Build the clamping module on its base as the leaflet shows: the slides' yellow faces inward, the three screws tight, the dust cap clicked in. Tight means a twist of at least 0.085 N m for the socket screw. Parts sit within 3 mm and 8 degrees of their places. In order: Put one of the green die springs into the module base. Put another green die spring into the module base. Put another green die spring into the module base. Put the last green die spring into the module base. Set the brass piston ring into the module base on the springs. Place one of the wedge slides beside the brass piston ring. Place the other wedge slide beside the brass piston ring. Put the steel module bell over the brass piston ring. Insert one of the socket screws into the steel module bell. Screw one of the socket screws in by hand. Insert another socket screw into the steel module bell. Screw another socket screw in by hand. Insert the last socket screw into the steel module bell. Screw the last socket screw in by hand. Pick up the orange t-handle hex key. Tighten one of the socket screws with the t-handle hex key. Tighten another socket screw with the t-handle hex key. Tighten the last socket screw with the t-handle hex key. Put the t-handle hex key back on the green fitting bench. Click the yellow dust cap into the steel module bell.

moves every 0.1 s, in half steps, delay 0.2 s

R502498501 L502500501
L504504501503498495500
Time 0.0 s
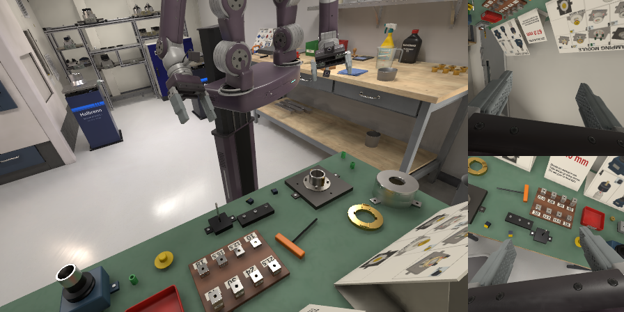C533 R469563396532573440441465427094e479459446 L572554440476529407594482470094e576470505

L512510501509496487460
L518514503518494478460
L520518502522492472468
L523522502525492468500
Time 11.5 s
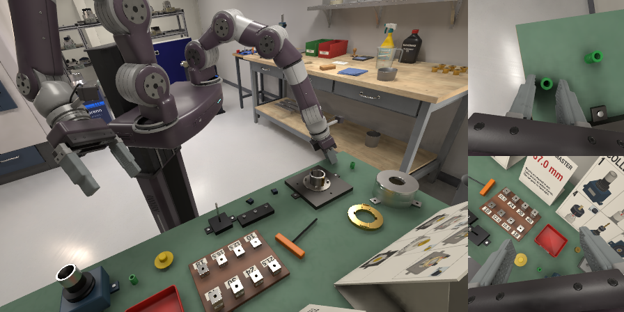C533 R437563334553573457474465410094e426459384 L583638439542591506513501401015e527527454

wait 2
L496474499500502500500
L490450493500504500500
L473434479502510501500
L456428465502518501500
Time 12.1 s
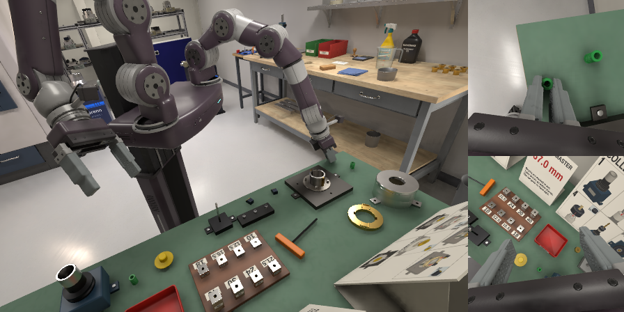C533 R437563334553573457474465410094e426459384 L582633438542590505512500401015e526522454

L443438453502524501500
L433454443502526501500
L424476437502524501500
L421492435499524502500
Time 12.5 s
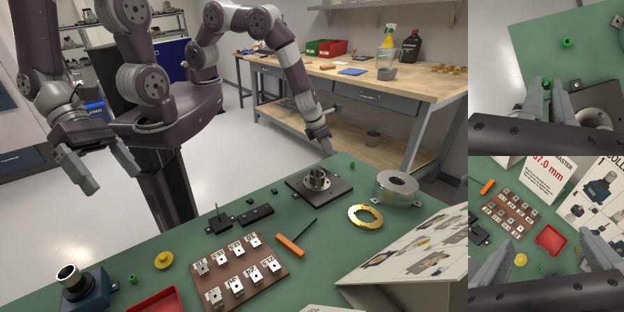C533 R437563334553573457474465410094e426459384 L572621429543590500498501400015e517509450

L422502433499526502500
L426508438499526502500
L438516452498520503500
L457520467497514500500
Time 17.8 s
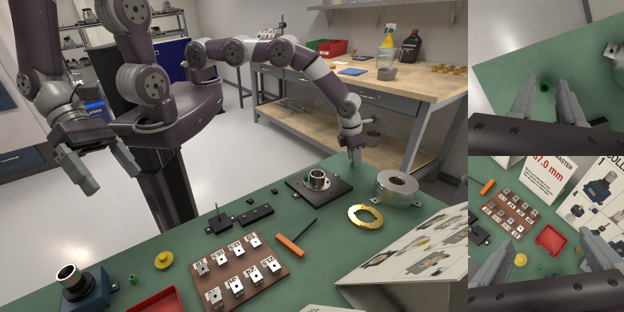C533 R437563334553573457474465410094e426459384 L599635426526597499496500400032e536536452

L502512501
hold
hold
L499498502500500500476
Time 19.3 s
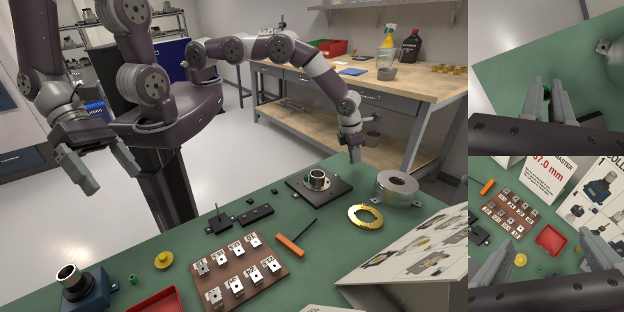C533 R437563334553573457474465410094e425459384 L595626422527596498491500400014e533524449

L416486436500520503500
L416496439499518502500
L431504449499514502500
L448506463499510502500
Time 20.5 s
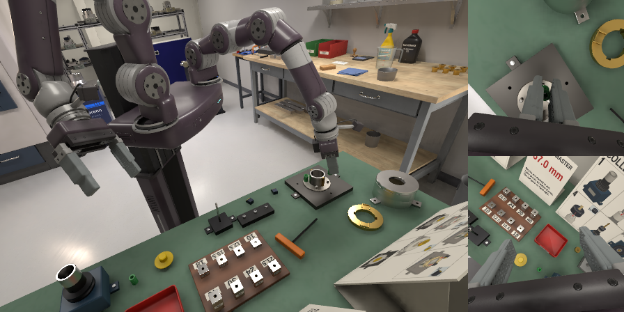C533 R437563334553573457474465410094e426459384 L568626401525597493470500404014e522517436

L500522503
L499518504
L499514502
L499512502
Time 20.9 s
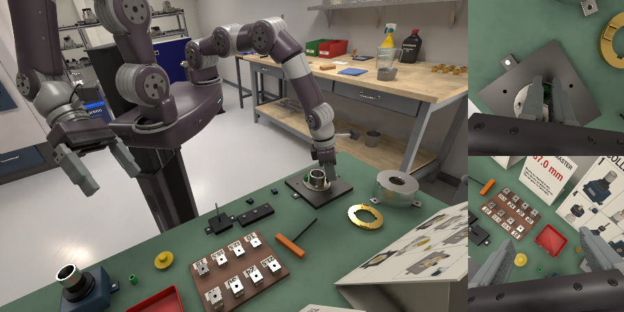C533 R437563334553573457474465410094e426459384 L568631401525597492470500404014e523521435

L498506503
hold
hold
L498504503500500500515
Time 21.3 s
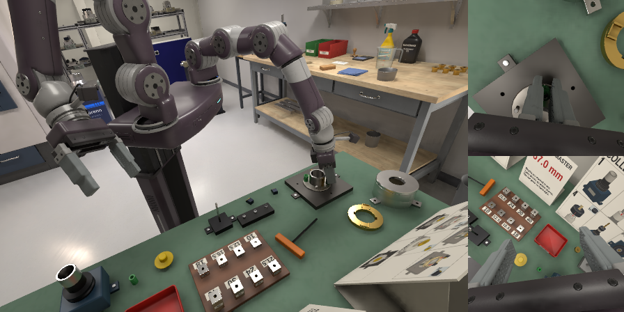C533 R437563334553573457474465410094e426459384 L568633401525596492470500405014e523523435

L498504503500500500510
hold
hold
hold
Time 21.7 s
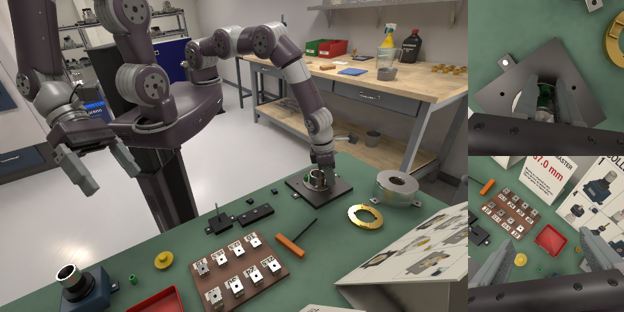C533 R437563334553573457474465410094e426459384 L568633401525596492470500405024e523523435

hold
R492520501501496508500 L500470503
R485546497503494520460e492518477 L502442504
R479568495506490526460 L504430522494492501500
R473582493507488532460 L507424542487484501500
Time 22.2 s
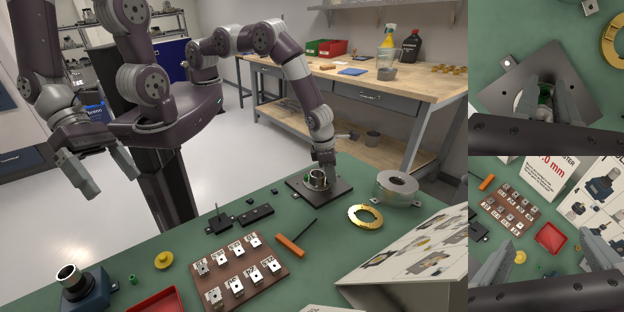C533 R436569334548577459479465409082e424461381 L569627402525596492470500404024e522518436

R472586495510486534478 L513420558478476499500
R472588498513484534500 L517422570476472500500
R472588495513484534500 L519422574482472497500
R472588495514484532500 L518426579489472495500
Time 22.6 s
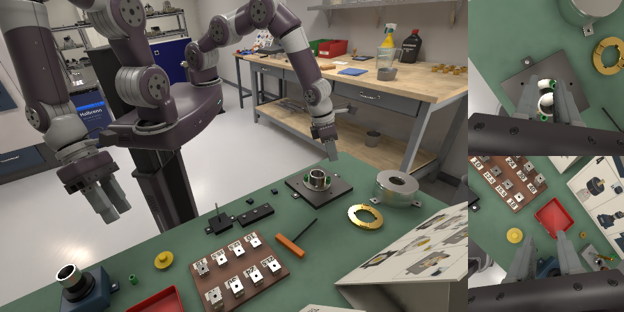C533 R430588332533590470498469405032e420470368 L571610413528594482486485402024e523500447

R472588495515482530500 L514438588494470498500
R470586494518482530500 L510454597496468502500
R472584495519482528500 L507474605498468503500
R473580496520482524500 L502490612499468502500
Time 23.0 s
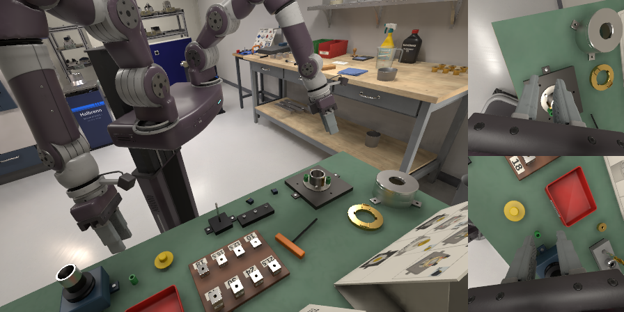C533 R423611330512598488519486403032e420484353 L574596434534593484511479403024e521486460

R478564497516486519500 L494496616499468502500
R485546497511490515500 L489498617499468502500
R491522499506494509500 L482498617499470502500
L476498615500470500500
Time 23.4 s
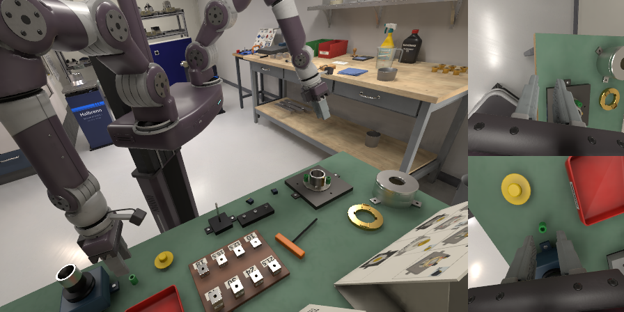C533 R419624329501600500529499404032e421497338 L573596455536593489532477408024e521482472

L471498614500468500500
L468498615500466500500
L461496612500468500500
L453494606500468500500
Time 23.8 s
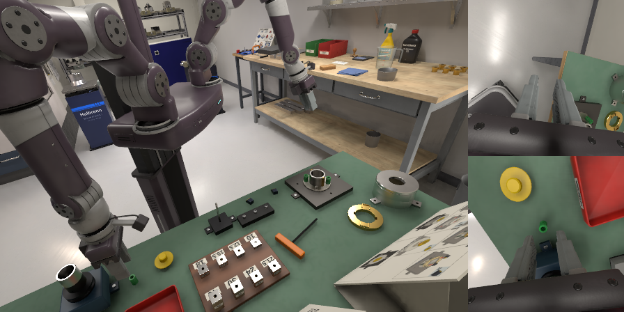C533 R419624329500600500530500405032e421498337 L566596482538593497555475420024e518479484

L442494594501470506500
L437492583500474510500
L446492563500478514500
L459494545497482518500
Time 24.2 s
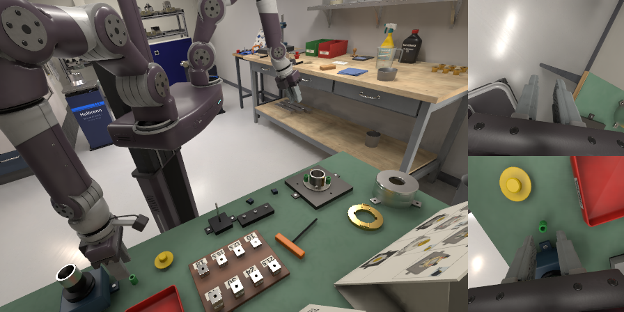C533 R419624329500600500530500405032e421498337 L554594500533594504571478433024e512475494

L468494536497486518500
L468496539497488518500
L464498541496486519500
L462498540496486519500
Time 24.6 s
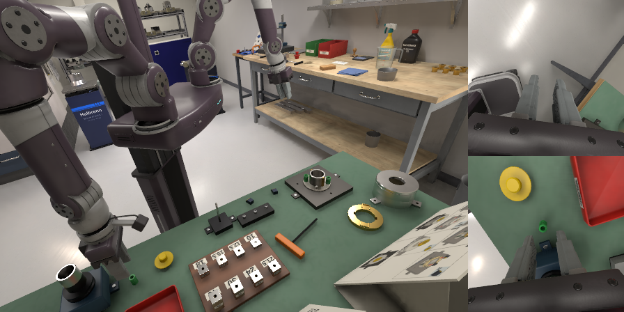C533 R419624329500600500530500405032e421498337 L546593507520598505580486442024e509473499

L462496537496486519500
L463494535495486518500
L466494535495486518500
L471496531496490517500
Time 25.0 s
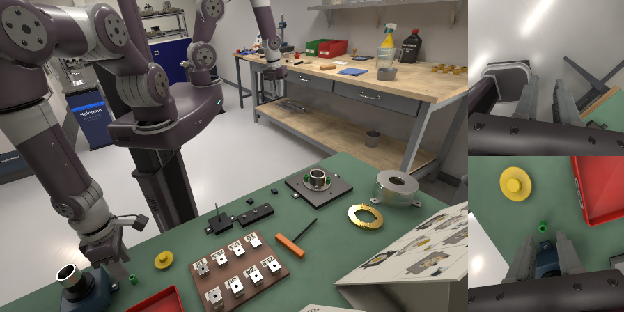C533 R419624329500600500530500405032e421498337 L538592515506600502587496452024e508472504

L483498517
L497500505499498504500
R500500500 L500500500
L500498500500500500500
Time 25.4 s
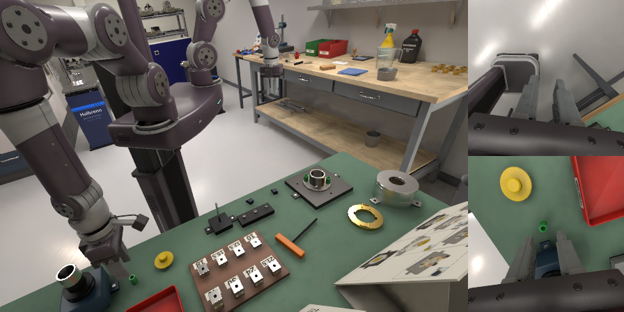C533 R419624329500600500530500405032e421498337 L535592518500600500589500455024e507472507

L499498502
hold
hold
hold
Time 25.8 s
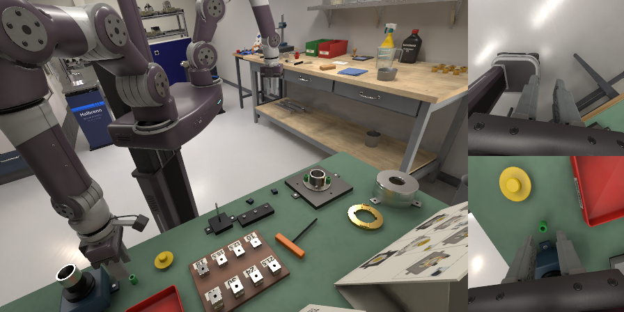C533 R419624329500600500530500405032e421498337 L535591518500600500589500455024e507472507

R499496502 L502502501
hold
hold
hold
R503516507
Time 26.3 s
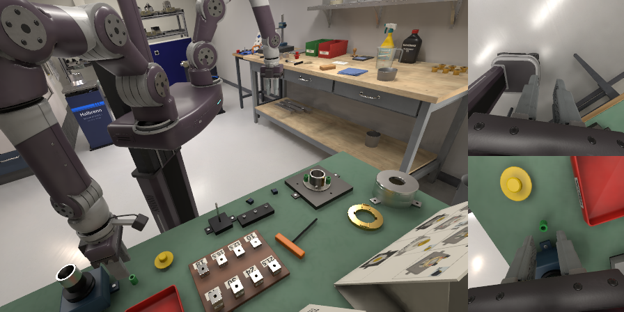C533 R419624329500600500530500405032e421497337 L535592518500600500589500455024e507472507

R506536512
R506542509
R502540504
R500536503
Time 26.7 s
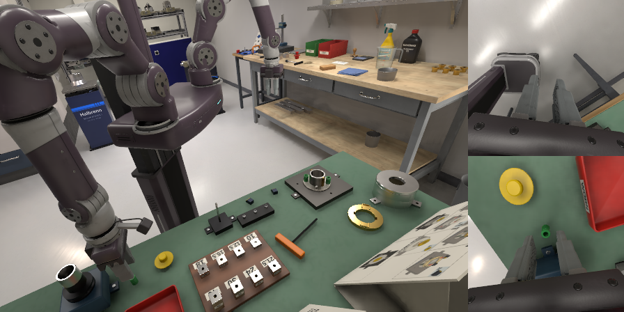C533 R420631330500600500530500405032e422504338 L535592518500600500589500455024e507472507

R499530502
R500522500
R500516500
R500508500
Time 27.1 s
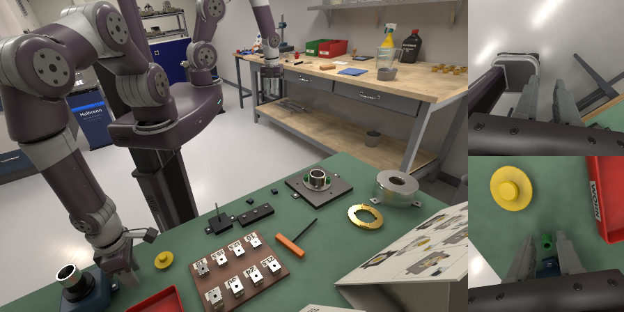C533 R420638330500600500530500405032e422511339 L535592518500600500589500455024e507472507

hold
hold
hold
R499498502500500500476
hold
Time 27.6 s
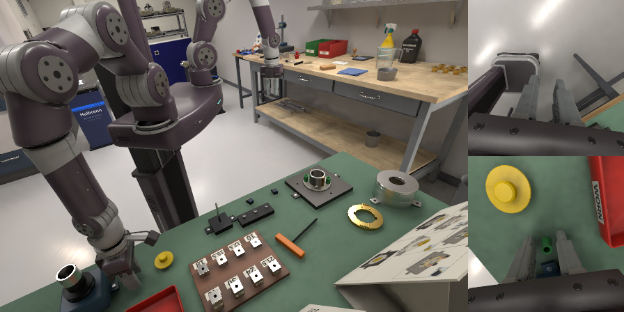C533 R420639330500600500530500405032e422512339 L535592518500600500589500455024e507472507

hold
hold
hold
hold
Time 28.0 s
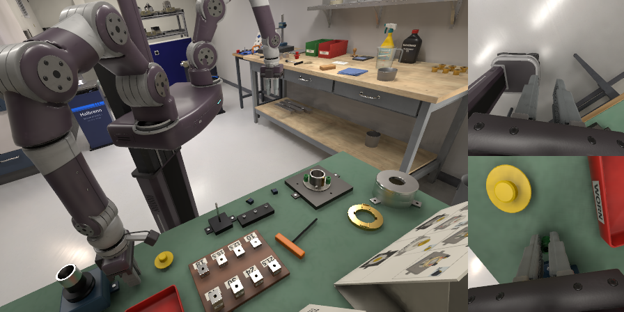C533 R420639330500600500530500405014e422512339 L535592518500600500589500455024e507472507

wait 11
R504476501497498500500
R510452500492498501500
R524438497482494505500e523442526
R541432497472488505500e536436518 Le500500500
R557434496462486502500e542438513 Le498500499
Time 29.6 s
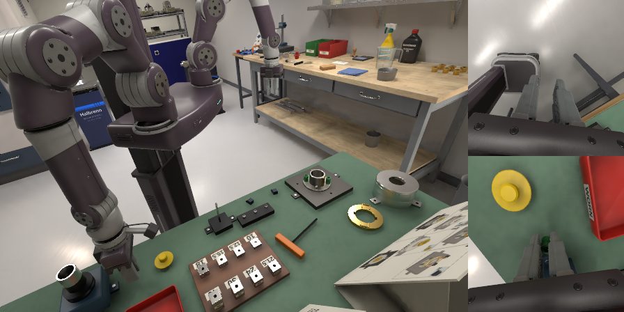C533 R422631330498600495532496406014e426505345 L535592518500600500589500455024e507472507

R591432486450482494500
R628446492453480484500
R618480512470482484500
R607498519486482485500
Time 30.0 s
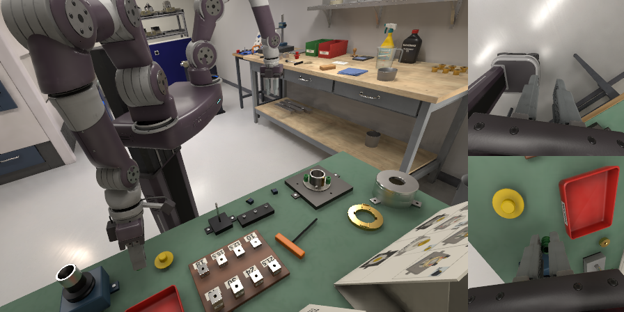C533 R439619330500594467543470415014e438495350 L536592518500600500589500455024e507472507

R607500519498480486500
R604500522504480488500
R606500523504482488500
R605500527504482488500
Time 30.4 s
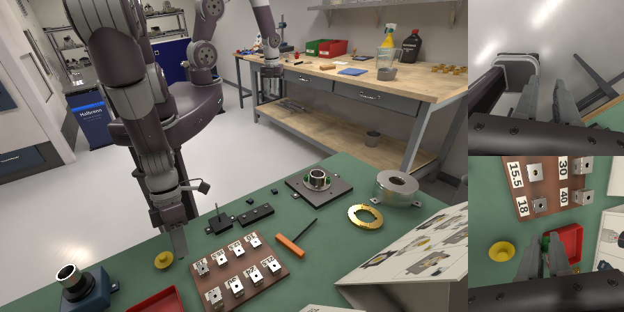C533 R460619334511593464551464422014e454496353 L536592518500600500589500455024e507472507

R604498534506480487500
R599498543508480489500
R598500549507482490500
R596500551506482492500
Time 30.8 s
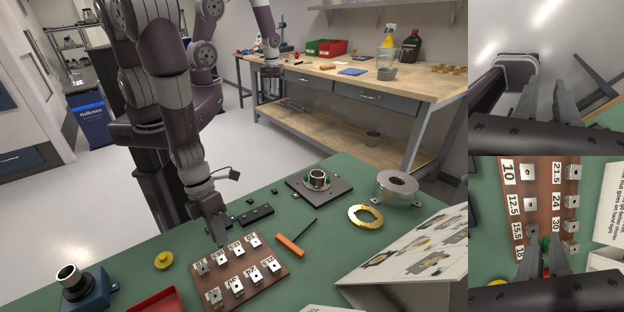C533 R483619342523593470558463428014e468496360 L536592518500600500589500455024e507472507

R595498552507480493500
R593498553509482494500
R593498553509482494500
R590498556506482495500
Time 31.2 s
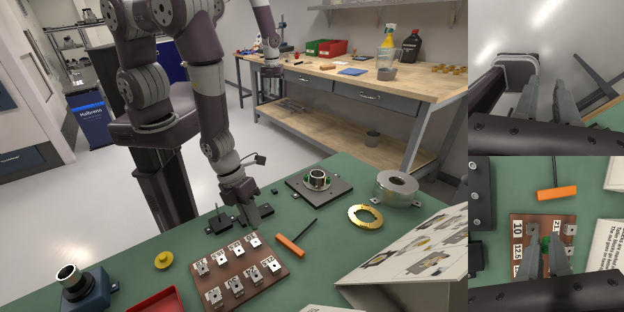C533 R507619355531593479567464435014e480496370 L536592518500600500589500455024e507472507

R588498559505482496500
R582498567507482497500
R575498574508482496500
R571498579505482496500
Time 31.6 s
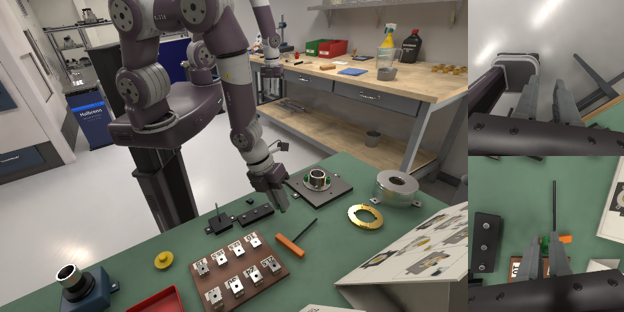C533 R524619367534593486573465442014e488498380 L536592518500600500589500455024e507472507

R566500583507482497500
R566498583507484497500
R566498583506484499500
R565498582505482503500
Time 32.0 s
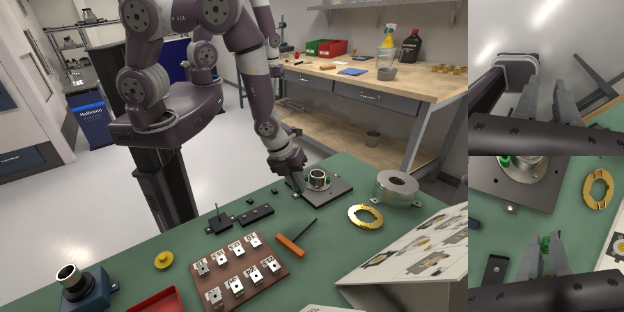C533 R539619384537593494580465450014e494500390 L536592519500600500589500455024e507472507

R561498577504484508500e543510543 Le498500499
R543498557502490511500
R524500539500492510500
R514500529500494510500
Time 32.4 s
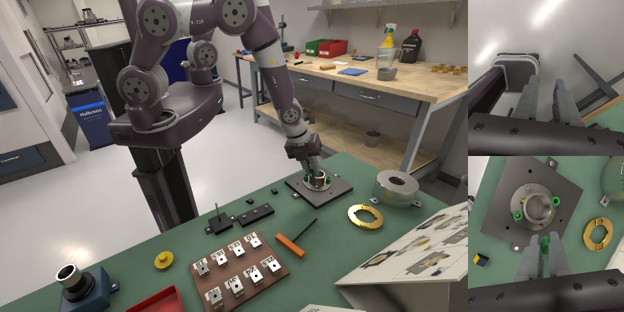C533 R551619399531595500586472458014e501502399 L536592519500600500589500455024e507472507

R509502521500496510500
R512500521500496510500
R514500522499496512500
R520502531499494519500
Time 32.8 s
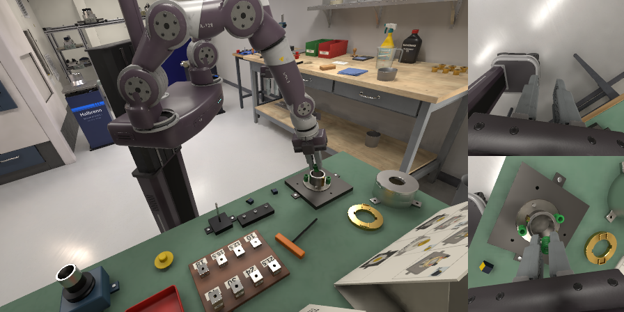C533 R555619406522597501590480462014e504504402 L536592519500600500589500455024e507472507

R528504544499490529500
R528508547499488526500
R522516542499492519500
R512512525499496512500
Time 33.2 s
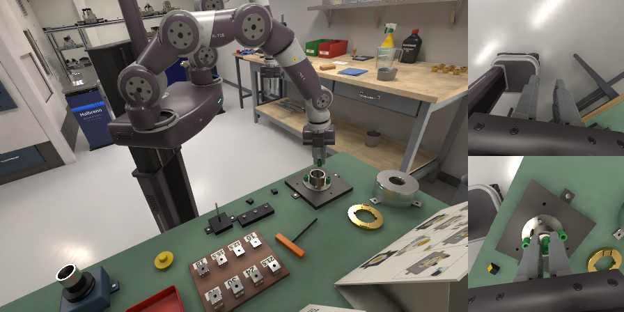C533 R561621415504600500595497469014e509513407 L536592519500600500589500455024e507472507

R501504508
hold
hold
hold
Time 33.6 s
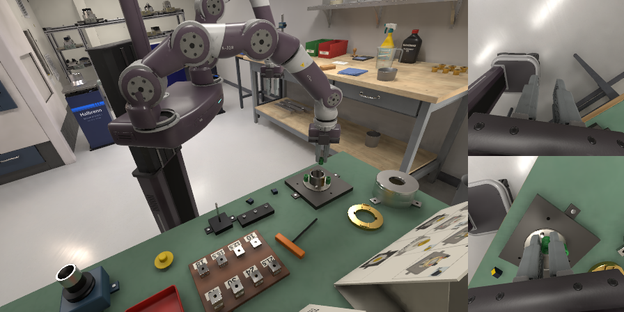C533 R562623418500600500595500470014e511518409 L536592519500600500589500455024e507472507

hold
hold
R497498498
hold
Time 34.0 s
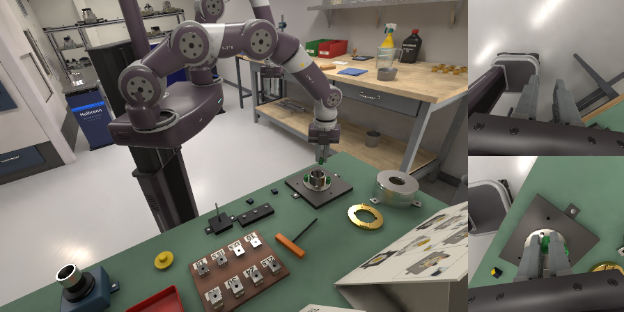C533 R562623418500600500595500470014e511518409 L536592519500600500589500455024e507472507

hold
R487508494
R480520491
R481528492
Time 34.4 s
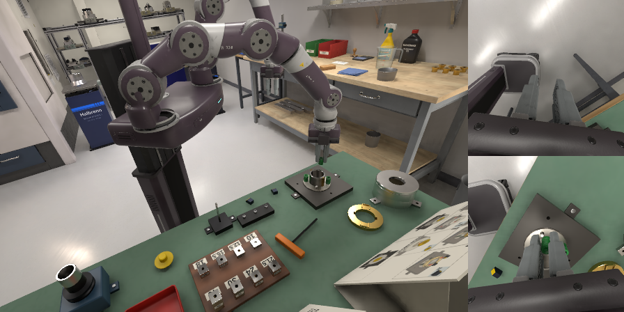C533 R561624417500600500595500470014e511518409 L536592519500600500589500455024e507472507

R489530495
R495526497
R498520499
R497518500
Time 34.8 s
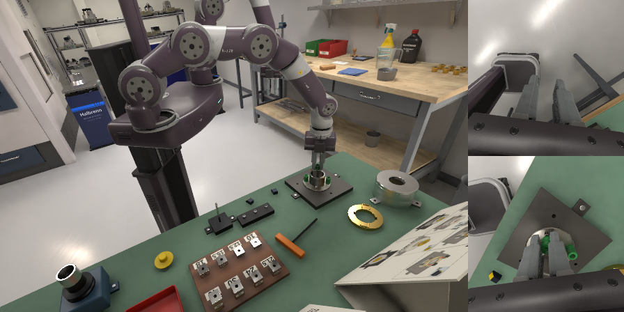C533 R559630416500600500595500470014e512522409 L536592519500600500589500455024e507472507

R497514500
R497512498
R497510498
R497506498
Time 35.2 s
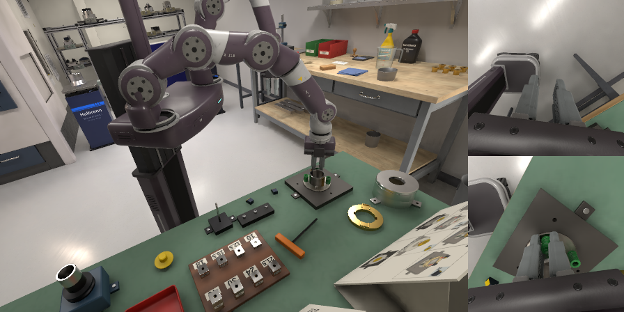C533 R559634416500600500595500470014e512525409 L536592519500600500589500455024e507472507

hold
hold
R497502498500500500515
R497502498500500500510
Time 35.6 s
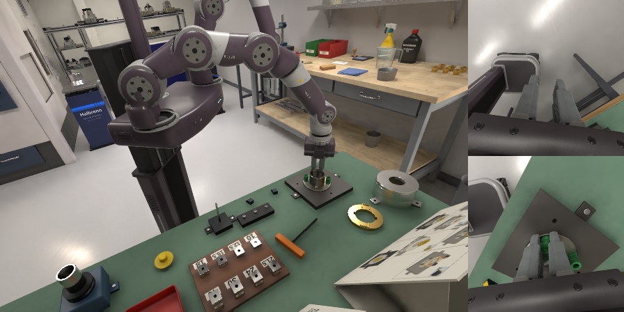C533 R559634416500600500595500470014e512526409 L536592519500600500589500455024e507472507

hold
hold
hold
hold
R498472499
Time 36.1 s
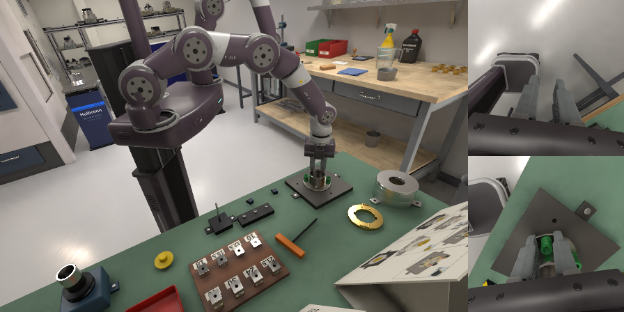C533 R559635416500600500595500470024e512526409 L536592519500600500589500455024e507472507

R497446498501500498500
R490434490501502491500
R481430479503504482508
R475430470504504473500
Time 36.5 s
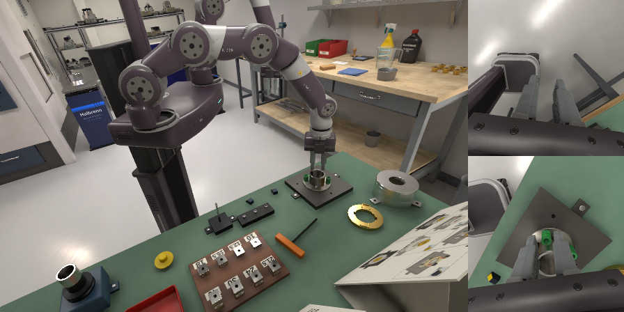C533 R559626415503600500595497470024e510516408 L536592519500600500589500455024e507472507

R469436461503506468500
R458452451501508467500
R446468440500508468500
R436484431498506479500e469462464 Le498500499
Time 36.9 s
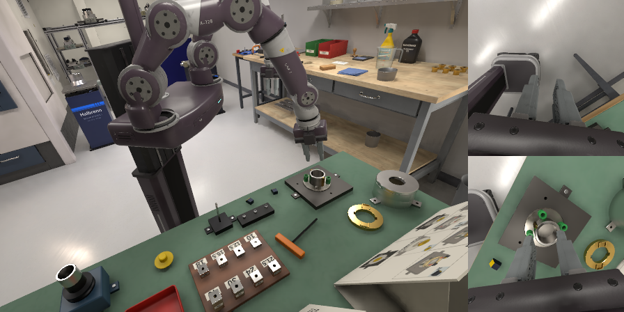C533 R552612407527596502590475465032e499498403 L536592519500600500589500455024e507472507

R428494425495508489500e476474461
R426500421495510497500e474482457
R424502420493508500500e475486456
R421502420492508501500e475488456
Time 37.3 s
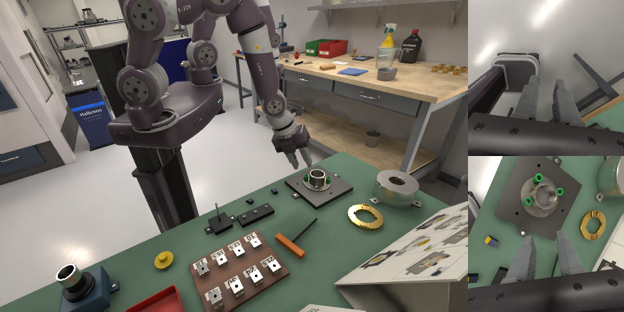C533 R535610389538592497584464460032e492491394 L536592519500600500589500455024e507473507

R423500422490510503500e476490454
R423500422490510503500
R421502420489510505500
R421502420490512508500
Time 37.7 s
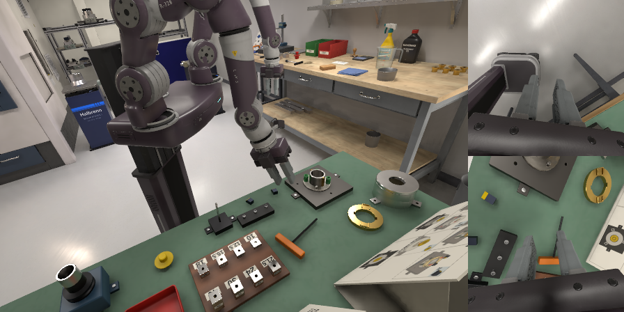C533 R518610372537592489582462457032e486488383 L536592518500600500589500455024e507472507

R421500420490512508500
R420502422488510506500
R421500420488510506500
R419500421489512509500
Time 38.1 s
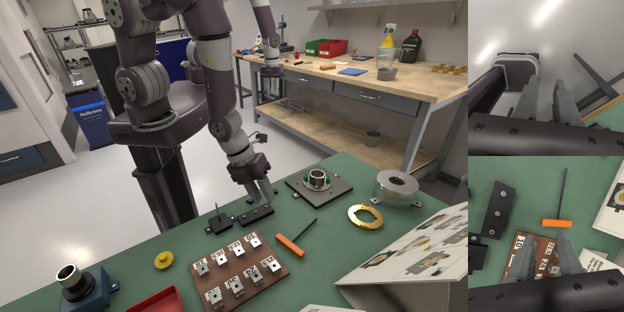C533 R503610357533593481580462454032e479488371 L536592518500600500589500455024e507472507

R419500421489512512500
R420500422489510512500
R420500422489510512500
R417500423492512511500
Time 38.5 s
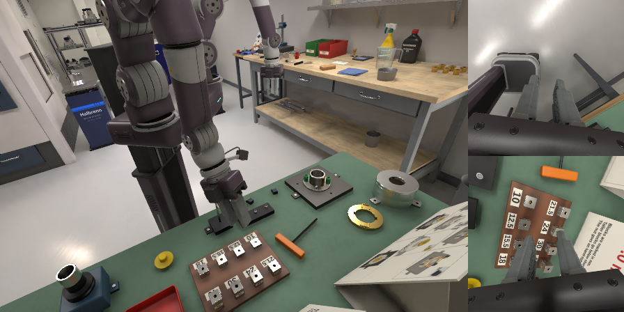C533 R486610340525593472579464450032e468487360 L536592518500600500589500455024e507472507

R417500423494512513500
R417500423494510513500
R419500424494510513500
R419500424496512512500
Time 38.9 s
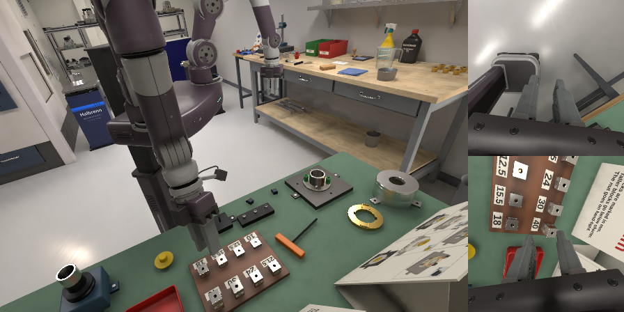C533 R469610323516593466578467446032e456488351 L536592518500600500589500455024e507472507

R419498424498512510500
R419498424498510510500
R419498424496510509500
R420500427497510508500
